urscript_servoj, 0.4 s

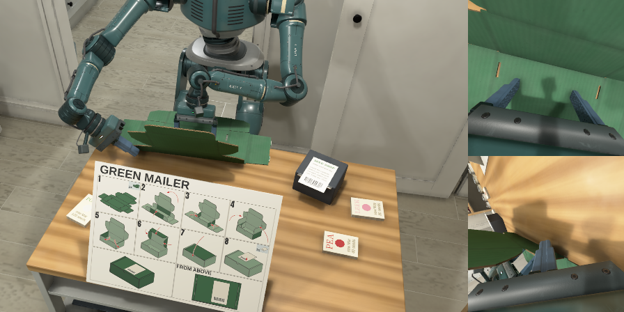R joints 59 25 -45 49 100 -87 6, 583 -143 916, -8 76 -64, 4 -64 -77, 0. L joints 55 13 -66 97 39 -101 72, 478 15 897, 31 2 -95, 8 -100 0, 100. Torso joints 414. Base. Camera 1521 287 1895, -71 -10 -70, -19 98 5
servoj([1.0280, 0.4391, -0.7894, 0.8509, 1.7405, -1.5110, 0.1121]) # right
rq_move(255) # right
servoj([0.9682, 0.2308, -1.1572, 1.6889, 0.6841, -1.7597, 1.2529]) # left
rq_move(22) # left
set_torso([0.414])
set_base([0.000, 0.000, 0.0000])

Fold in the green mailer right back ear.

servoj([0.9012, 0.6350, -0.8655, 1.3421, 1.6347, -1.3554, 0.4029]) # right
servoj([0.9636, 0.2200, -1.1457, 1.6302, 0.7333, -1.7607, 1.2197]) # left
